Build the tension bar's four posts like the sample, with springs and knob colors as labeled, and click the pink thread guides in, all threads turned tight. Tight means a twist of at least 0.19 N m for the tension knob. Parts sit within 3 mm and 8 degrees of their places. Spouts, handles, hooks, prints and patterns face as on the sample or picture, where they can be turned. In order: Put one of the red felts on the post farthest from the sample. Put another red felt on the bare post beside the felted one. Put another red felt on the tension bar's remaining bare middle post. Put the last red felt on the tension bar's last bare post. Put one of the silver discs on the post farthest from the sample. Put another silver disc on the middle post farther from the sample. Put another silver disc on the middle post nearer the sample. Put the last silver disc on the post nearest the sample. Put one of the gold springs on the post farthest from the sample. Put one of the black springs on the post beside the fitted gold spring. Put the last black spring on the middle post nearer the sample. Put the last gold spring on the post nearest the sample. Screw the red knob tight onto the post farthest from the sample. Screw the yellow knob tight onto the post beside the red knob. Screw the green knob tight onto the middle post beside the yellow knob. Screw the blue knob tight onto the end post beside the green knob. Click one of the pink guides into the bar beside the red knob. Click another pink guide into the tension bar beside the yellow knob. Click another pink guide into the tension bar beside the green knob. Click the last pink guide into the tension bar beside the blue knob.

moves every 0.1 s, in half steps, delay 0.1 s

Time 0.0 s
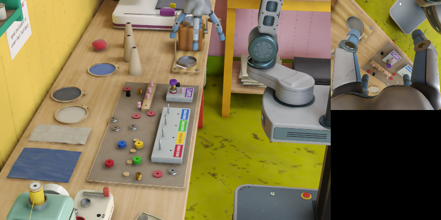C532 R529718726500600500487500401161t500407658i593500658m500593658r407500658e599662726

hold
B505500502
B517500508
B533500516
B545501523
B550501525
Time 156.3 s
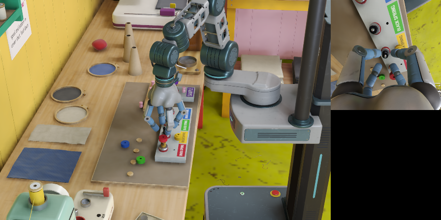C532 R498753627500600500547500412041t500470657i530500658m500530658r471500658e535668686

R500500500500390500500
R499500502500390500500
R500500500500390500500t500504500i494500500m500495500r505500500
R501500498500390500500
R500500500500388500500t500504500i494500500m500495500r505500500
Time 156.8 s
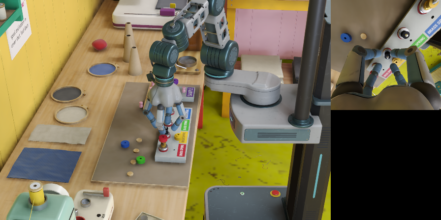C532 R498753627500600500600500492037t500472657i527500658m500528658r473500658e535668686

R499500502500388500500t500504500i494500500m500495500r505500500
R500500500500398500500t500504500i494500500m500495500r505500500
R500500500500436500500t500504500i494500500m500495500r505500500
Rt500504500i494500500m500495500r505500500
R500500500498508499500t500504500i494500500m500495500r505500500
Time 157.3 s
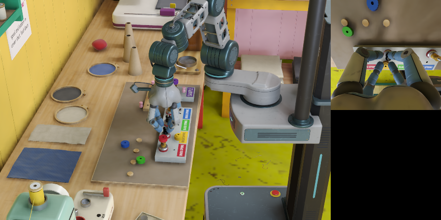C532 R498753627500600500575500566023t500478657i519500658m500521658r480500658e535668686

R500500500498530499500t500504500i494500500m500495500r505500500
R500500500500564500500t500504500i494500500m500495500r505500500
R500500500502594501500t500504501i494500500m500495500r505500500
R500500500500608500500t500505500i499500499m500494500r505500500
R503500499500610500500t500505500m500494500r505500500
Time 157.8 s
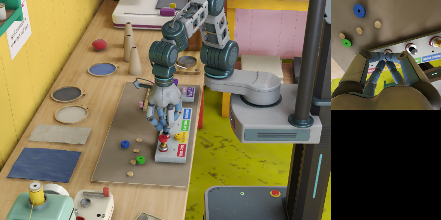C532 R498753627500600500598500519010t500485658i513500659m500514658r487500658e535667686

R504500499500610500500t500506500m500500499r506500500e500504500
R503502499500610500500t500505500m500501499r506500499
R501502498500610500500t500506499
R499500497500610500500t500504497i494500497m500493497r506500496
R501500498500610500500t500506496i490500495m500488495r510500494
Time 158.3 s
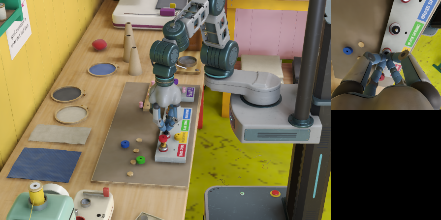C532 R498753627499600500569500427006t500489659i515500658m500514658r490500659e535667686

R501500498500612500500
R501502498500612500500r510500495
R503504499500610500500m500491496
R503504499500608500500
R503504497498610499500
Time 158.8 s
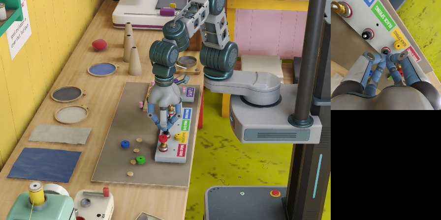C532 R497752628499600501474500403003t500489658i511500656m500511658r490500658e535667685

R504504495498610499500i494500497
R501504496500610500500e496504499
R499504496500590500500
R498506499498548499500
R501506498
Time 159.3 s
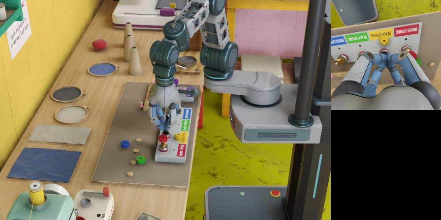C532 R498752627499600501409500460002t500490657i511500656m500511658r491500658e535667685

hold
R500500500500500500500
hold
Rt500505497i493500496m500490495r510500494
Rt500506497i491500496m500489495r511500494
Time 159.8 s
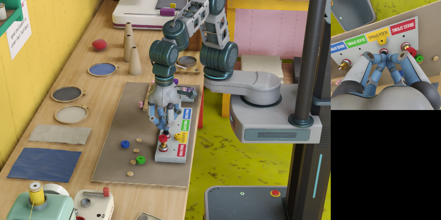C532 R498752627500600500407500462001t500491657i511500657m500511658r491500658e535667685

Rt500507496i490500495m500487493r513500493
Rt500508496i489500494m500486493r514500492
R500494500t500500501i501500501m500498500r502500500
R500486500i502500501m500499500r499500500
R499484502500488500500t500485500i514500500m500514499r484500499
R501488504500472500500t500475500i524500500m500524499r474500499
R503492509500446500500t500478499
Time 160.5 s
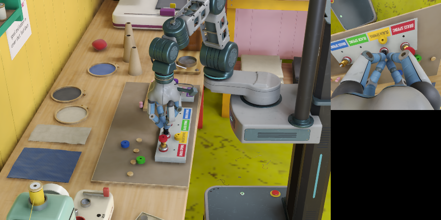C532 R498749627500600500411500454025t500477658i522500657m500522658r479500658e536666686

R506492514500422500500t500486499
R505492518500408500500
R503492518500404500500t500498500
R504494514500402500500
R505498512500402500500
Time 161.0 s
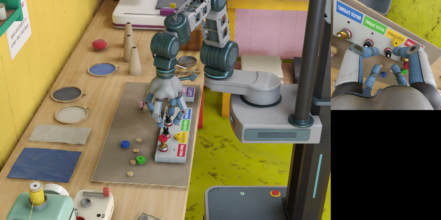C532 R499747631500600499472499404053t500464657i536500658m500536658r464500658e537665691

R503502511500404500500
R504504508500404500500
R503506505502402501500
R501508503502402501500
R501510498500404500500
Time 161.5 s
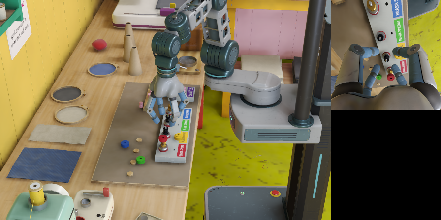C532 R500749633500600500558500418054t500463657i536500658m500536658r464500658e538665692

R502512494500404500500
R503512490510402503500
R505510485522402511500
R508508480529404521500
R513508479530404530500
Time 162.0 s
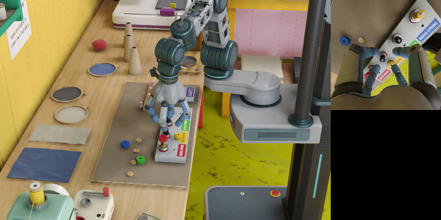C532 R500751630491599510599510493054t500464657i536500658m500536658r464500658e539666684

R516508482528406538500
R518508483524408543500
R519508487520436544500
R519510491516472545500
R519510493511494545500
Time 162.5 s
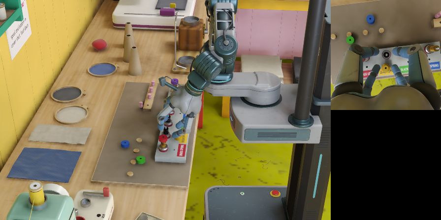C532 R503754627449585511574536556054t500464657i536500658m500536658r464500658e548665676

R518510495511500545500
R518510497509500545500e549530429
R516510496509500545500
R513508498509500545500
R514508496509500545500
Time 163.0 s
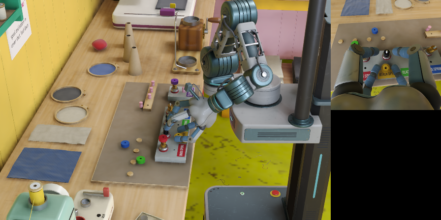C532 R507755626420557517554558561054t500464657i536500658m500536658r464500658e561673658

R509506499507500531500e547532431
R504504501504500514500e523510459
hold
hold
hold
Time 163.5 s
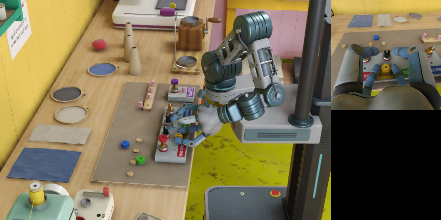C532 R508756626412544519545563563054t500464657i536500658m500536658r464500658e568677648

hold
Rt500501500i498500499m500497499r503500499
R498502499t500505499i492500498m500492498r509500498
R498504499t500501499i498500499m500497499r503500499
R498506499t500501500i500500501m500501500r499500500
R500504500t500499501m500503501
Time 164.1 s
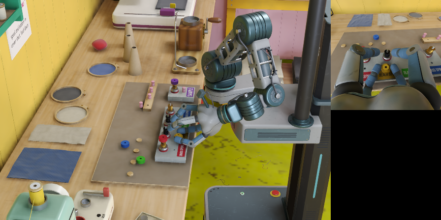C532 R508756625412544519546563563046t500466657i532500656m500531657r469500657e567677648

R500504500m500503501
hold
R500500500
Rr498500501
hold
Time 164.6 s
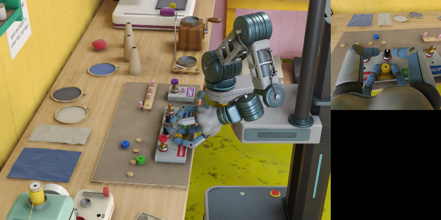C532 R508757625412545519546563563049t500465658i534500658m500534657r467500657e567677648

hold
Rr498500501
hold
Rt500503500i497500500m500499501r501500501
Rt500505500i494500500m500496500r504500500
Rt500505500m500495500r505500500
R500500500t500505500i494500500m500494500r506500500
Rt500505500i494500500m500499500r501500500
Rt500505500i494500500
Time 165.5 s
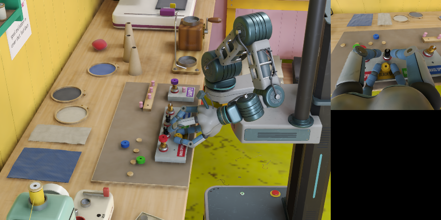C532 R508757625412545519546563563039t500473658i527500658m500531658r470500658e568677648

Rt500505500i494500500m500500499r500500499
Rt500505500i494500500m500500499r500500499
Rt500505500i494500500
Rt500505500i494500500
Rt500506500i494500500
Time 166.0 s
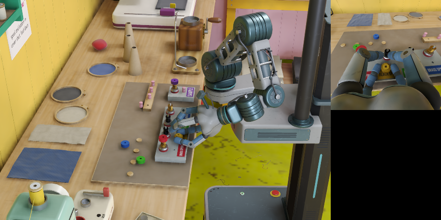C532 R508757625412544519546563563033t500480658i518500658m500532658r469500658e568677648

Rt500506500i494500500
Rt500506500i494500500
Rt500506500i494500500
Rt500506500i494500500
Rt500506499i494500499
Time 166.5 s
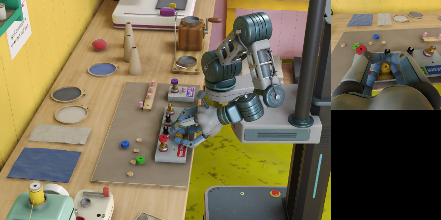C532 R508757625412544519546563563024t500488658i511500659m500532657r469500658e568677648

Rt500503498i496500497m500497499r503500499
Rt500504497i493500496m500495498r505500498
Ri494500496
Rt500505498i493500497m500495499r505500499
Rt500504498m500495499r505500499
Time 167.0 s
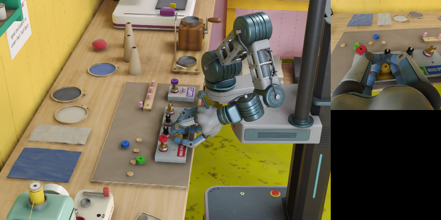C532 R508757625412544519546563563022t500489657i510500658m500530657r471500657e568677648

hold
Rt500503498i494500497
hold
hold
hold
Rt500503498i495500497
hold
hold
Rt500502499
hold
Ri496500498
Ri496500498
Ri496500498
Ri496500498
Ri496500498
Ri496500498
Rt500501499i496500498
Ri496500498
Ri496500498
Ri497500498
Rt500502499i497500498
Ri497500498
hold
Rt500501499i497500498
hold
hold
Ri497500498
hold
hold
Rt500501499
hold
R502502501
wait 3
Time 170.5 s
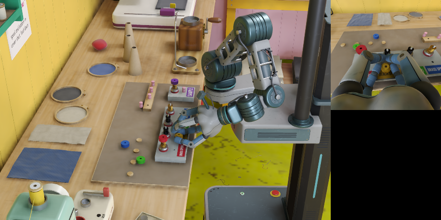C532 R508757625412544519546563563024t500487656i510500657m500530657r471500657e568677648

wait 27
Rt500500499
hold
hold
R498492499501502498500t500501500i498500499
R497482501499502496500
R495470503497504489500
R490456505494506479500
R480448511492508472500
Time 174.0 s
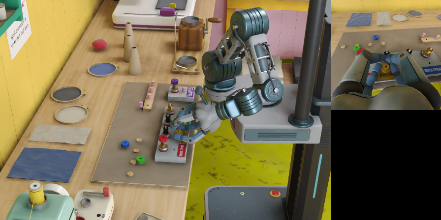C532 R507751626417552520553560560023t500488656i510500657m500530657r471500657e563672654

R471446518491510468500
R461456526490512464500
R450470533489512461500
R442490539487512460500
R439506542485512460500
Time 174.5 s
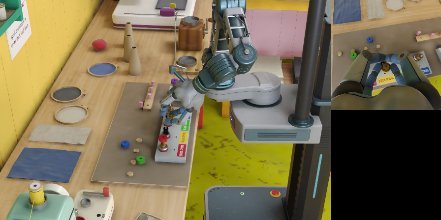C532 R496743633442578522576543548023t500488656i510500657m500530657r471500657e549664674

R441520542483512459500
R443528541481512461500
R446536538481512461500
R449542537482512463500
R453546536481512465500
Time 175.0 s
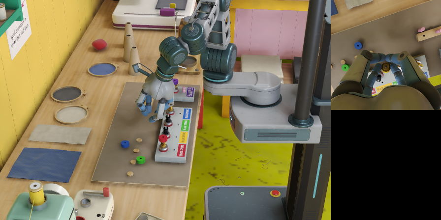C532 R483751643476596513592519534023t500488656i510500657m500530657r471500657e539665687

R456548535481512467500
R463548531484510472500
R470546524486508477500
R481538515488504484500
R491526510494502492500
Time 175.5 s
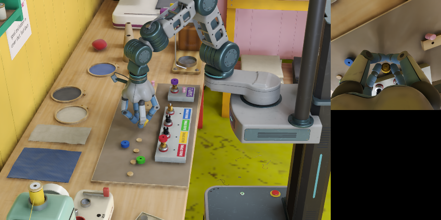C532 R474763650499600502597500525023t500488656i510500657m500530657r471500657e526669690

R497514503
R500506500
Rt500502500i497500499
hold
hold
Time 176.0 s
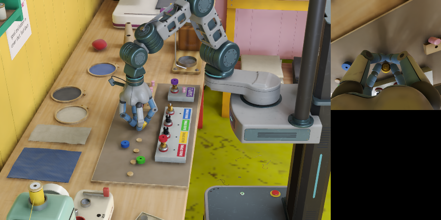C532 R474765650500600501597500525023t500488656i510500657m500530657r471500657e525669690

Rt500501499i497500498
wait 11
R500504500
R500506500
R497506501
R494504505
R492504506
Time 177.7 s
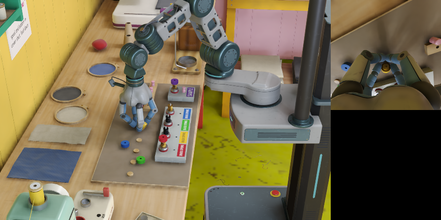C532 R473766651500600501597500525023t500488656i510500656m500530657r471500657e525670690

R492504504
R492502504
R492502504
R494502505
R495500503t500497501i502500501m500499501r502500501
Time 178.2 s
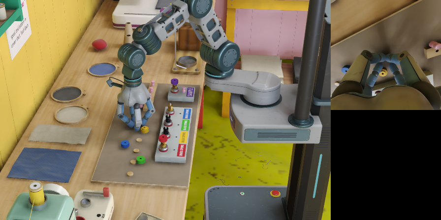C532 R471767652500600501597499525019t500488656i510500656m500526656r475500656e523670690

R495498503
R495500503m500498501
Ri499500501m500497501r503500501
Rt500501500i498500500m500496500r504500500
Rt500497500i502500500m500496500r504500500
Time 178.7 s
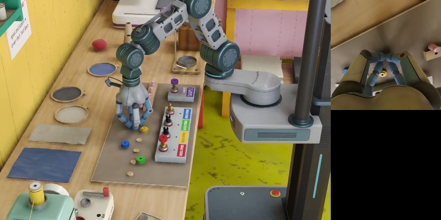C532 R470766652500600501597500525019t500485657i511500658m500524657r477500657e523670690

Rm500495500r505500500
R500500500t500498500i502500500r504500500
Rt500498500m500496500r504500500
Ri501500500m500495500r505500500
Rr504500500
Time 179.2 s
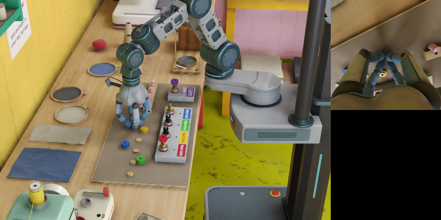C532 R470766652500600501597500525016t500482657i513500657m500518657r483500657e523670690

Rt500499500m500495500r505500500
Rm500495500r505500500
Rm500495500r505500500
Rm500495500r505500500
Rm500494500r506500500
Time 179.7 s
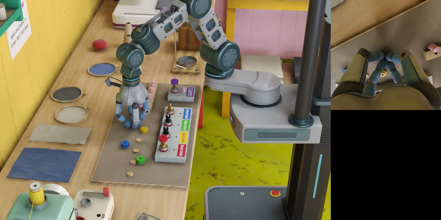C532 R470766652500600501597500525012t500481657i514500657m500512658r488500658e523670690

Ri498500499m500497498r503500498
Rt500504499i494500497m500493496r507500496
Ri493500497r508500495
hold
Rt500503501i497500501m500495499r505500499
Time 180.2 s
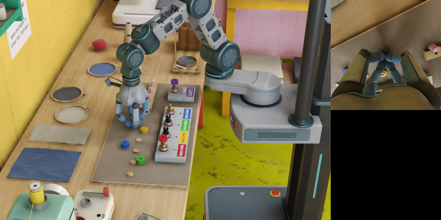C532 R470766652500600501597500525007t500485656i511500656m500511658r490500658e523670690

hold
Rt500503501i496500500m500496499r504500499
Rt500499500i502500500m500503499r497500499
R500500500t500487500i516500499m500518499r482500499
R500494500t500480500i524500499m500526499r474500499
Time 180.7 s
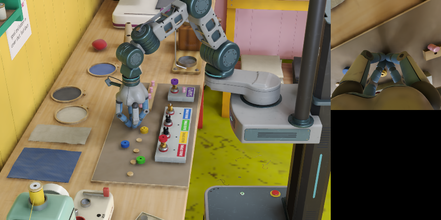C532 R470766652500600501597499525013t500483658i515500658m500515658r486500658e523670690

R501482498500506500500t500481500m500522499r477500499
R501476496500514500500
R500476492500528500500
R501478490500544500500m500501500r499500500
R502482488500560500500
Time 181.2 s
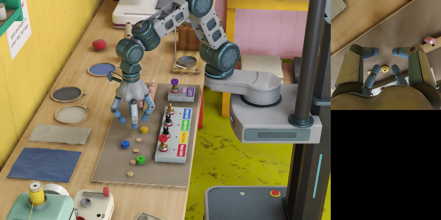C532 R470761651500600501600500505053t500464658i535500657m500536657r463500657e524669690

R505486485500572500500
R507492485500578500500
R509498484500580500500
R510500486500578500500
R510500486500572500500
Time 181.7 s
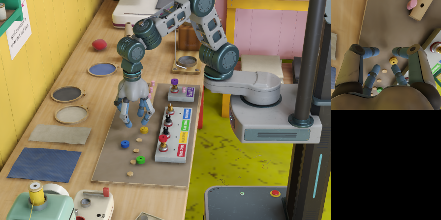C532 R472759647500600500580500440053t500464658i536500657m500536658r464500657e526668688

R509504490500562500500
R509506492500550500500e500502500
R508508494500534500500
R505510497500518500500
R503514499500508500500
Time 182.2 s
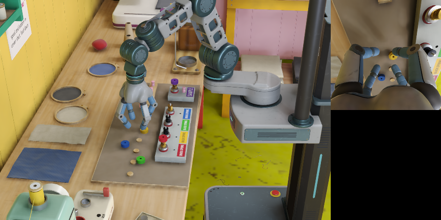C532 R475761645500600500551500414053t500464658i536500657m500536658r464500657e526668687

R500518500
R499520502
R500520500
R500518500
R500514500
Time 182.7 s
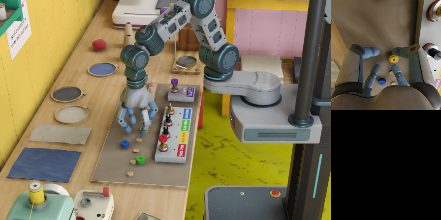C532 R474766645500600500549500413053t500464658i536500657m500536658r464500657e525669686

hold
hold
Rt500504500i496500500m500496500r503500500
Rt500512500i488500500m500488500r512500500
R498502499t500512500i488500500m500488500
Rt500505500i496500500m500495500r505500500
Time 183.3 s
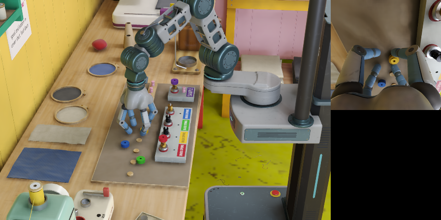C532 R475766645500600500550500413038t500473658i529500658m500530658r472500658e525669686

Rt500500498i496500497m500495497r502500498
Rt500501497i492500495m500491495r505500496
Rt500504497i489500494m500488494r508500495
Ri490500496r506500497
hold
